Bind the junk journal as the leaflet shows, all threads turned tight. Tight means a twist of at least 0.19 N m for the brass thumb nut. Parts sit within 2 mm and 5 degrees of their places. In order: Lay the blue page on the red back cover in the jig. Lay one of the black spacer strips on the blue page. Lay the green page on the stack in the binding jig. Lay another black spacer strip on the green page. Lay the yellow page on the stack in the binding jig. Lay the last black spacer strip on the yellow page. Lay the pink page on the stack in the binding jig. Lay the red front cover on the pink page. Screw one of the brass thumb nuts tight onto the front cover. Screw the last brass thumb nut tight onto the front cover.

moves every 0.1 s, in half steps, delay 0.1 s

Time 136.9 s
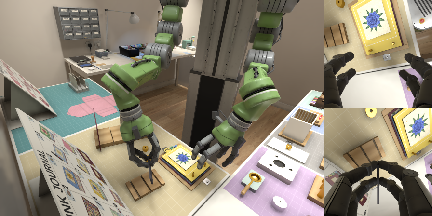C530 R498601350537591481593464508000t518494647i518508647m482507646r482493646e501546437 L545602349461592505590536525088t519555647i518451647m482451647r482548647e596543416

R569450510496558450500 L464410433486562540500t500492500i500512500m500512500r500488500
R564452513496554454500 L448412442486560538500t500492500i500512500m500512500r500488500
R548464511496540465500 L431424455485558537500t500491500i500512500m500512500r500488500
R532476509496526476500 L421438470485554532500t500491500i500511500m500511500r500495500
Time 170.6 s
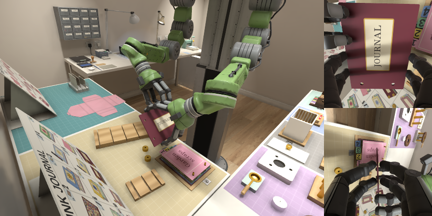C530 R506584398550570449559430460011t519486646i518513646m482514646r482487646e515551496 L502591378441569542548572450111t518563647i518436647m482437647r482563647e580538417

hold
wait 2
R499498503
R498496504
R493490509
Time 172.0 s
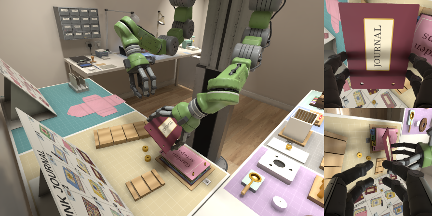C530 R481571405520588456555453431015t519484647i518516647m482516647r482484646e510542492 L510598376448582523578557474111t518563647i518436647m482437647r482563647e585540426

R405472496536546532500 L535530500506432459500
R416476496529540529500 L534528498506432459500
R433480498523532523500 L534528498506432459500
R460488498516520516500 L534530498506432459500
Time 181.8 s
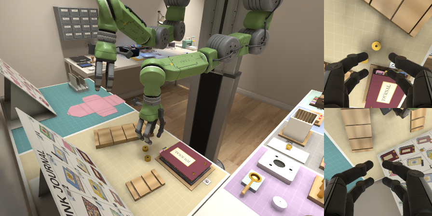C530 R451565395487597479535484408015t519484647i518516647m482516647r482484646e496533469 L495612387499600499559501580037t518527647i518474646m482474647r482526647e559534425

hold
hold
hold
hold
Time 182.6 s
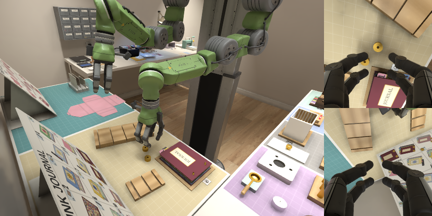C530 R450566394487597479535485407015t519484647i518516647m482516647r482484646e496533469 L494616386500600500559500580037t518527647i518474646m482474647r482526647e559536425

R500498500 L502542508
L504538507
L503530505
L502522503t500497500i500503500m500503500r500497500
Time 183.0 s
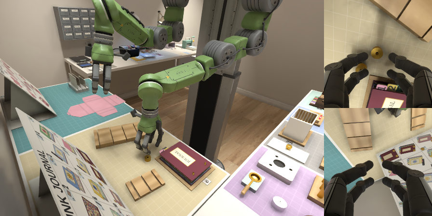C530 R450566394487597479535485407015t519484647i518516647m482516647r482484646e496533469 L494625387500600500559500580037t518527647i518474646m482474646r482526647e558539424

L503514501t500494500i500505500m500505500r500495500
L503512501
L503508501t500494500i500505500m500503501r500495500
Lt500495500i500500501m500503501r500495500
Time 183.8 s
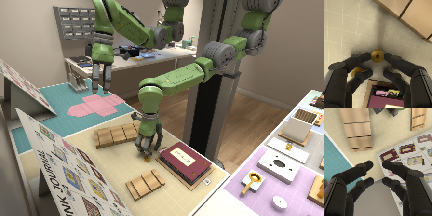C530 R450566394487597479535485407015t519484647i518516647m482516647r482484646e496533469 L494627387500600500559501580020t518517646i518481646m482487644r482513644e558540424

Re498498497 L501492502m500513495r500487495e500506500
L501486502i500518494m500506498r500494498
L503480501t500490497i500514496m500501500r500498500
L503478501t500493498i500511497m500498501r500502501
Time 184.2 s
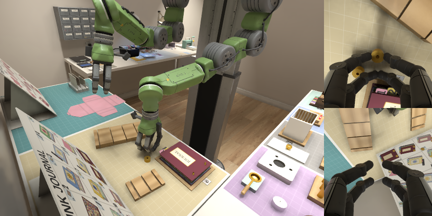C530 R450566394487597479535485407015t519484647i518516647m482516647r482484646e496532469 L494624387500600499559501580019t518516646i518481646m482494642r482507642e559540425

L503482501t500495499i500508498m500496502r500504502
L501486502t500496499i500506498m500494502r500505502
Lt500497499i500505499m500494502r500506502
Li500504499m500495502
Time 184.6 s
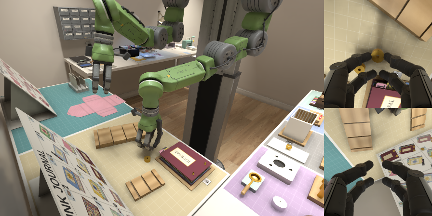C530 R450566394487597479535485407015t519484647i518516647m482516647r482484646e496533469 L494622387500600500559501580020t518517647i518481647m482488644r482512645e559539425

Lt500498499i500503499m500496501r500504501
Li500503499m500497501r500503501
Lr500503501
Lr500501500
Lt500496499i500505499m500501500r500499500
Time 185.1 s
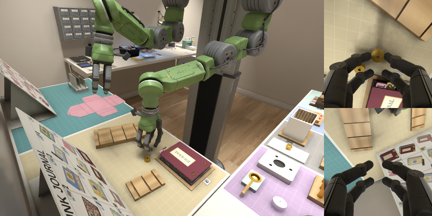C530 R450566394487597479535485407015t519484647i518516647m482516647r482484646e496533469 L494622387500600500559501580021t518518647i518480647m482484646r482516646e559539425

L502498499i500505498m500502499r500498499
Lt500495498i500506498m500503499r500497499
Lt500496499m500501500r500499500
Lt500497499i500505499
Lm500499500
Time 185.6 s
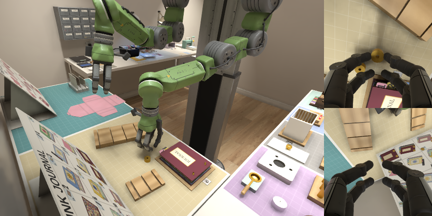C530 R450566394487597479535485407015t519484647i518516647m482516647r482484646e496533469 L494622387500600500559500580021t518517647i518480647m482486645r482514645e559539425

L502492499500494500500i500503499m500498500r500502500
L503480494500482500500t500498499
R505500501 L511468487498464501500
R510502501499498498500 L525460480498444501500t500497499i500505499
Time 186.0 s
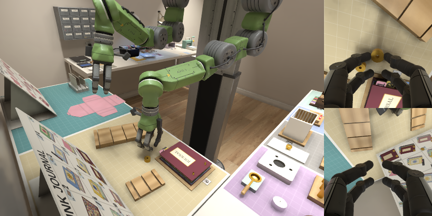C530 R450566394487597479535485407015t519484647i518516647m482516647r482484646e496533469 L494619385500600499552501586021t518517647i518480647m482485646r482516645e560538425

R525512499498496497500 L546460475500430500500t500494498i500508498m500504499r500496499
R547528498496492493500 L563468472501424502500t500492498i500511497m500507498r500493498
R570546493494486490500 L574480472501422502500
R588560492490484487500 L578488470500420500500t500494498i500509497m500502499r500498499
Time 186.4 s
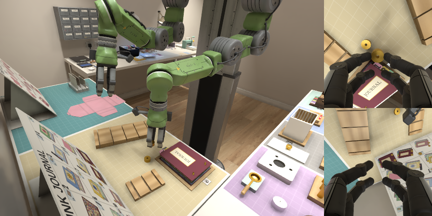C530 R457571393492597477538481409015t519484647i518516647m482516647r482484646e499536472 L505612380499600499502501600020t518517647i518481647m482489644r482512644e568535426

R599568490489482486500 L577494469502420499500t500496498i500507498m500498501r500502501
R602570491490480483500e517522518 L575496470502420499500i500506498m500496501r500504501e535510505
R601570489490480483500e514504512 L573498471500420500500t500497499i500504499m500496502r500504502e536518506
R602572491488480484500e515502514 L575500470500420500500t500497499m500496501r500504501e532518507
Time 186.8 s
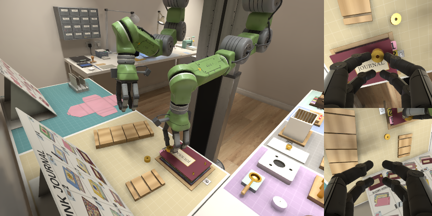C530 R479585390507595470548471417015t519484647i518516647m482516647r482484646e506542479 L521611373499600500445500584020t518517647i518481647m482488645r482513645e577536427

R601570494486480485500 L570502470502424499500t500498499i500503499r500503501e525510504
R601570494488480484500 L562508475501432497500
R599568490488482484500 L547514481499448498500
R592564490489482486500 L530516487499470498500t500495499i500507498m500503499r500497499
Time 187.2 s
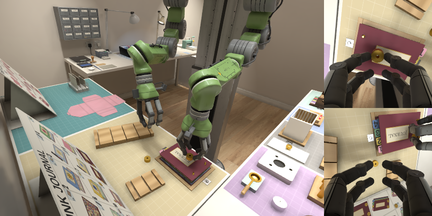C530 R501600388522591465555459427015t519484647i518516647m482516647r482484646e511548484 L535612367499600500410499544021t518517647i518480647m482485646r482516646e582537428

R575554493492486486500 L515516494499486498500t500493498i500510497m500506498r500494498
R553536494494490490500 Li500511497m500506498r500494498
R528520497495494496500 L499502503t500495498i500509497m500502499r500498499
R513508502 Lt500496499i500507498m500498501r500502501
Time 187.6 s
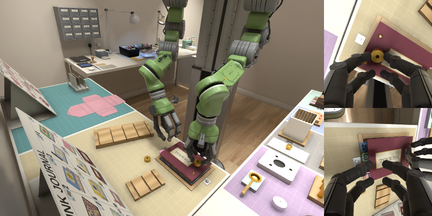C530 R515611386533587463558451435015t519484647i518516647m482516647r482484646e513551484 L538615365500600500406500534020t518517647i518481647m482490644r482511644e582538427

R504500502499500498500 Lt500497499i500505499m500496502r500503502
Li500504499r500504502
L501498502t500497499m500497501r500503501
L499498498t500498499i500503498r500503500
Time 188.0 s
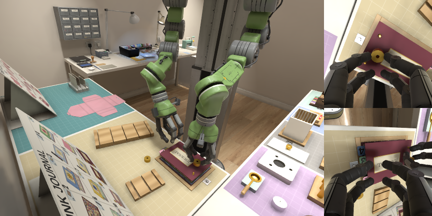C530 R516611386533587463558450436015t519484647i518516647m482516647r482484646e513551484 L538615365500600500406500535021t518517647i518480647m482486646r482514646e582538427

L495498491i500503499m500498500r500502500
R504502495 L492500482
R512506486 L486500473t500497499i500505499m500501500r500499500
R519512477 L486502473t500495499i500508498m500504499r500496499
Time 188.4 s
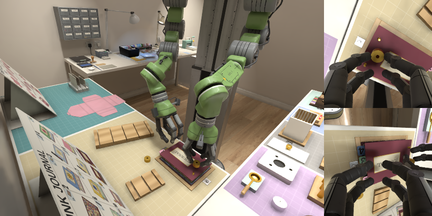C530 R517612385533587463558450435015t519484647i518516647m482516647r482484646e513551483 L537615362500600500406500535021t518517647i518480647m482484646r482516646e580538424

R522516471 L488502477t500494498i500509497m500505498r500495498
R518520475 L494504485i500508498m500503499r500497499
R511520487 L497504495t500496498i500506498m500499500r500500501
R505518497 L501506502t500497499i500505499r500502501
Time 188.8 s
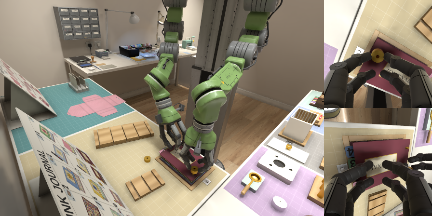C530 R521616379533587463558450435015t519484647i518516647m482516647r482484646e514551478 L534616357500600500406500535020t518517647i518481647m482489644r482512645e578538420

R502516503 L499506503i500504499m500497501r500503501
R499508503 L499506503t500497499m500497501
R499506503 L499506503t500498499i500503499r500502500
Rt500498501 Lm500498501
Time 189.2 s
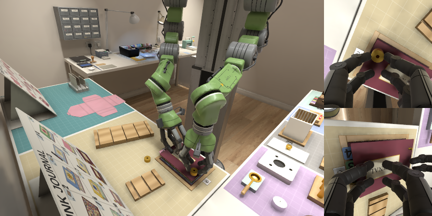C530 R521618379533586462558450436014t519486646i518516647m482516647r482485646e514552477 L534618358500600500406500535021t518517647i518480647m482486645r482515646e577538420

Rr500499501 Lt500497499i500504498m500500501
Rt500496501 Lt500494498i500508497m500503499r500497499
R501502502500498500500r500498501 Lt500493498i500510497m500506498r500495498
Rt499495502
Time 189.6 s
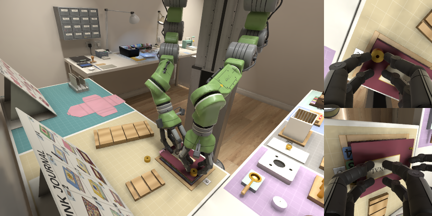C530 R521619379533587463558450436014t519486646i518516647m482516647r482485646e514552477 L534619358500600500406500535020t518517647i518481647m482487645r482513645e577538420

Lt500494498i500509497m500502499
Rr500498501 Lt500496499i500507498m500499500r500501501
R500504504t500495502r500498501 Li500506498m500497501r500503501
Lt500497499i500505499m500496501r500503501
Rt500494502 Lt500497499i500504499r500503501
Rr500497501 Li500503499m500497501r500503501
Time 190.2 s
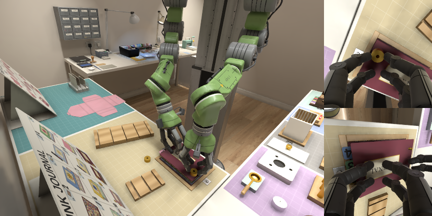C530 R521618379534586463558450436014t518485646i518516647m482516647r482485647e514552477 L534618358500600500406500535021t518517647i518480647m482486645r482514645e577538420

hold
Rt500494502 Li500504499m500499500r500501500
L501498502500508500500t500495498i500507498m500503499r500497499
Rt500493502 L506498499500548500500t500492497i500513496m500508497r500492497
L513498495500592500500t500488495i500518493m500513495r500487495
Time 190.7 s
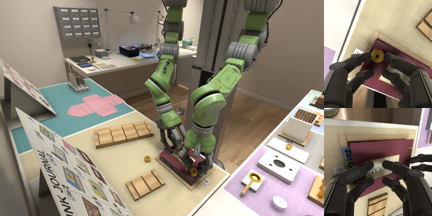C530 R521618379534586463558450436014t518485646i518516647m482516647r482484647e514552477 L534618357500600500409500541020t519517647i518480647m482486645r482514645e578539420

L515498491500612500500i500518493
L513498487500616500500t500489496i500517494m500505498r500495498
Rt500493502 L507498484498618501500t500491497i500514495m500501500r500499500
L504498484498618501500t500492497i500513496m500500501r500500501
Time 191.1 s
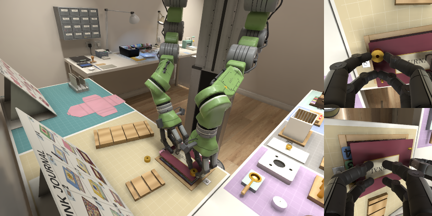C530 R521618378534586463558450436015t518485646i518516647m482516647r482484647e514551477 L537619355500600500467500595019t519516646i518481647m482494642r482507642e578541419

L501498483499618498500t500493498i500511497m500499501r500501501
Rt500493503r500498500 L497498483499618498500i500510497m500498501r500502501
L493498483499618498500t500495498i500508497m500497501r500503501
L490500487500616500500t499496498i500506498m500495501r500505501
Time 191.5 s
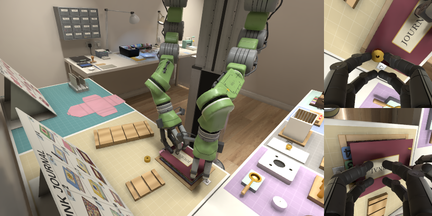C530 R521618378534586463558450436015t518485646i518516647m482516647r482484647e514551477 L537618351500600500552500585020t519517647i518481647m482492644r482508644e577543415

Rt500492502 L487498489498618501500t499496499i500505499m500495502r500505502
L484498493498618501500i500506498m500497501r500503501
Re500500500 L482498497499616498500t500493498i500511497m500503499r500497499e488514491
Rr500499500 L481500500499616498500
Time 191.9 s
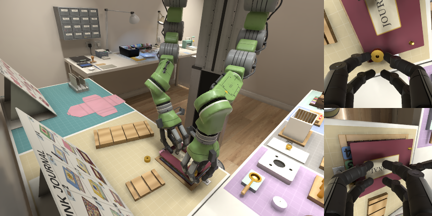C530 R521618378534586463558450436015t518484646i518516647m482516647r482483647e514551477 L534618348499600500599501515020t518517647i518480647m482488645r482513645e575545413

L481500504500616500500t500494498i500510497m500502499r500498499
Rr500500501 L482498508500618500500t500495498i500508497m500499500r500501500
L484500512500618500500t500496499i500507498m500497501r500503501
L488498514498618501500i500506498m500496501r500504501
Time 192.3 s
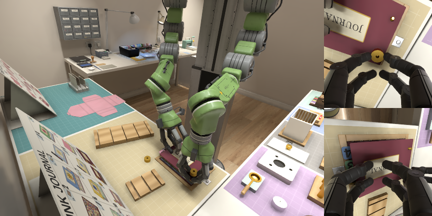C530 R521618378534586463558450436015t518484646i518516647m482516647r482483647e514551477 L530619349500600500576500435020t519517647i518481647m482490644r482511644e573548413

L490498518498618501500m500498501r500502501
Rt500492503 L493500520499618498500
L498500520499616498500i500507498
L502500520500618500500
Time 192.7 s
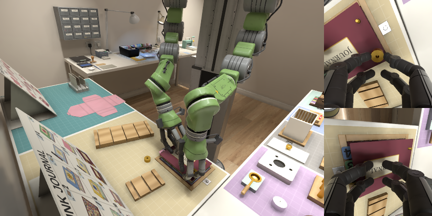C530 R521618378534586463558450436015t518484647i518516647m482516647r482484647e514551477 L528619353500600500499500400020t519517647i518480647m482487645r482513645e574550416

Rt500491502r500500499 L507500519500618500500
L507500517500608500500i500506498m500499500
L506500510500568500500t500497498r500501500
L503500505500526500500t500497499
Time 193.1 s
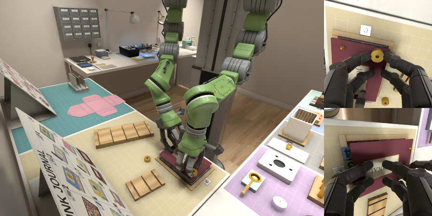C530 R521618378534586463558450436016t518484646i518516647m482516647r482484646e514551477 L529619356500600500427499432020t519516647i518480647m482487645r482513645e575553419

hold
Lt500493498i501511497m500505499r500496499
L500498500500500500500i500510497m500505498r500495498
L501498502500504500500t500498499i500503499m500501499r500499499
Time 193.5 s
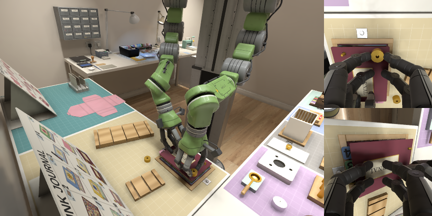C530 R521618378534586463558450436016t518484646i518516647m482516647r482484646e514551477 L530619356500600500424500435020t519516647i518481647m482488645r482512645e575553419

Rt500492503 L501498502500506500500t500501500i500499500m500496501r500503501
L501500502500502500500t500502500i500498500m500495501r500505501
L498500501500488500500t500502500i500498500m500495501r500505501
L494498494500448500500t500503500i500498500m500496501r500504501
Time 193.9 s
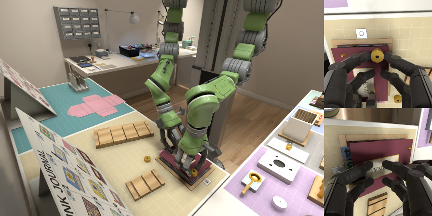C530 R521618378534586463558450436015t518484646i518516647m482516647r482484646e514551477 L530619356500600500423500436024t519518647i518479647m482486645r482514645e575553419

L493498488500408500500t500506500i500495500m500493501r500507501
Rt500492502 L494498485500388500500t500506500m500492501r500507501
L495498484500386500500i500498500m500493501r500507501
L499498482500384500500
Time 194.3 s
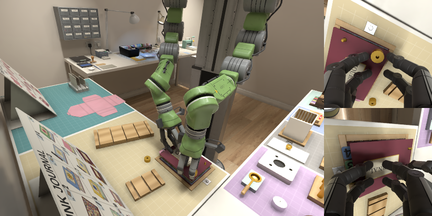C530 R521618378534586463558450436015t518484646i518516647m482516647r482484646e514551477 L528619354500600500479500402034t519524647i518474647m482479646r482521646e573550415

Rt500493502 L504500484500384500500
L508498486498386501500
L512498488500386500500m500499500
L515498491500384500500
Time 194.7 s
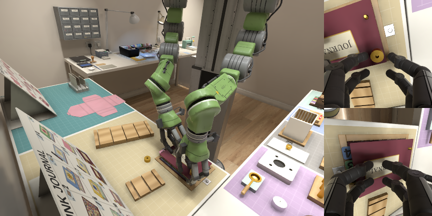C530 R521618379534586463558450436015t518485646i518516647m482516647r482484646e514551477 L529619350500600499560500420035t519525647i518474647m482476646r482524646e573547413

L517498493500384500500e505494497
Rt500492503 L519498496500386500500e507496500
L519498500500386500500e509496504
L519500505500384500500
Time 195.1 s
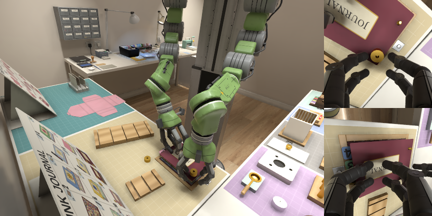C530 R521618378534586463558450436015t518484646i518516647m482516647r482484646e514551477 L533618348500600500600500493035t519525647i518474647m482475647r482524646e575546413

L518500510501384502500
L514498512501386502500
Rt500493502 L512498516500386500500
L508500518500384500500
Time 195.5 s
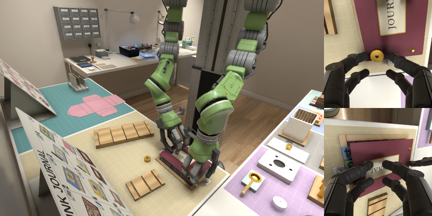C530 R521618379534586463558450436015t518484646i518516647m482516647r482484646e514551477 L537619350499600500571501571035t519525647i518474647m482475647r482524646e577544416

L507500519500386500500
L502498520500386500500
Rt500493503 L498498520500384500500
L493500520500384500500
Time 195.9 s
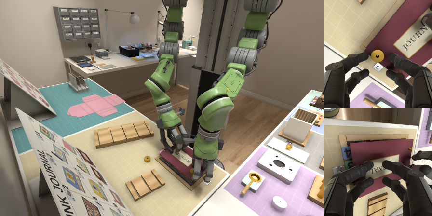C530 R521618379534586463558450436015t518485646i518516647m482516647r482484646e514551477 L538619354500600499493501600035t519525647i518474647m482475647r482524646e578542419

L492500518501386502500
L488498514501386502500
L484498512500384500500t500496500i500504500m500503500r500497500
L482498508500386500500t500494500i500506500m500505500r500495500
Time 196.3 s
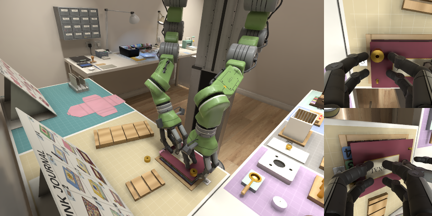C530 R521618379534586463558450436015t518485647i518516647m482516647r482484646e514551477 L535619357499600500420500560035t519525647i518475647m482475647r482524646e578539420

Rt500492502 L484500505501392502500t500494500i500506500e490492494
L489498502500428500500t500494500i500506500m500505500r500495500e492498495
L495500503500470500500i500501499m500505500r500495500
L499498503500496500500t500496498i500507497m500505498r500495498
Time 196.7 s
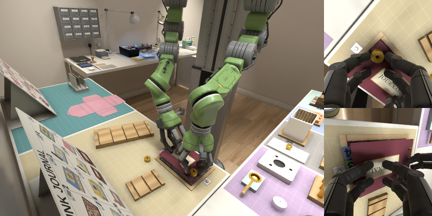C530 R521618379534586463558450436015t518485646i518516647m482516647r482484646e514551477 L533619358500600499400500501022t519518647i518479647m482481647r482519647e576537419

L502498503500512500500t500492497i500515495m500511496r500490496
L510498501500554500500t500489495i500520493m500514494r500486494
L516498500500594500500t499488495i500520493m500512495r500488495
L517498497500614500500
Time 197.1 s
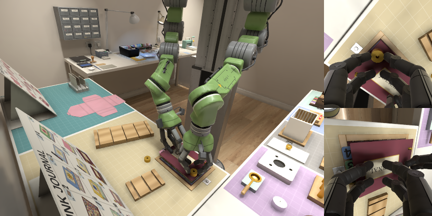C530 R521618379534586463558450436015t518485646i518516647m482516647r482484646e514551477 L534619358500600500404500526020t519517647i518481646m482493642r482507642e577539420

L517498493500618500500t499489496i500517494m500502499r500497499
L514498489499620498500t500491496i500516494m500501500r500499500
L511498487497620499500i500515494
L507498484500620500500t500492497i500514495m500499500r500501500
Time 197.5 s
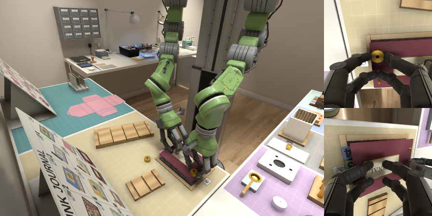C530 R521618379534586463558450436015t518485646i518516647m482516647r482484646e514551477 L537619355500600500458500591020t519517646i518481647m482493642r482507642e578541419

L504498484500618500500
L499498482500618500500m500501500r500499500
L494498482497620499500
L491498485497620499500t500490496i500515494m500502499r500498499
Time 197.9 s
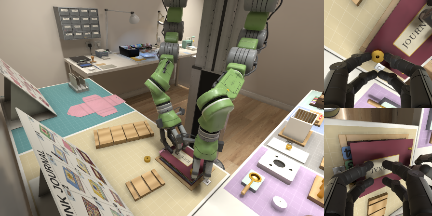C530 R521618379534586463558450436015t518485646i518516647m482516647r482484646e514551477 L537619351500600500543500590020t519517646i518481646m482492642r482507642e577543416

L488498488500620500500
L485498490500620500500t500491496i500514495m500501499r500499499
L483498494500618500500
Re500500500 L483498499497618499500e489516493
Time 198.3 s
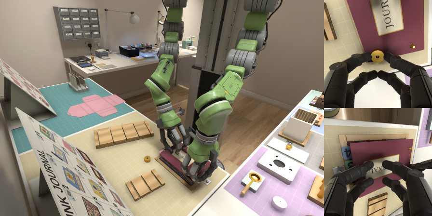C530 R521618379534586463558450436015t518485646i518516647m482516647r482484646e514551477 L534619349500600500597500523020t519517646i518481646m482493642r482507642e575545413

L482498501497618499500t499489496i500517494m500503499r500497499
L482498506500618500500i500518493m500504498r500496498
L483498510500618500500t499489496i500519493m500505498r500495498
L487498513500618500500i500518493
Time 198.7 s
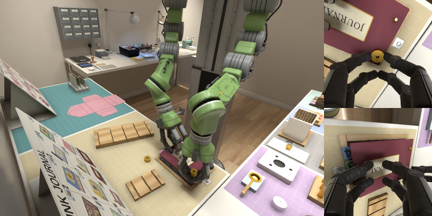C530 R521618379534586463558450436015t518485646i518516647m482516647r482484646e514551477 L530619349500600500580500440019t519517646i518481646m482493642r482506642e573548413

L489498516500620500500m500503499r500497499
L492498518497620499500
L495498519497618499500
L500498519500618500500t500490496i500517494m500502499r500498499
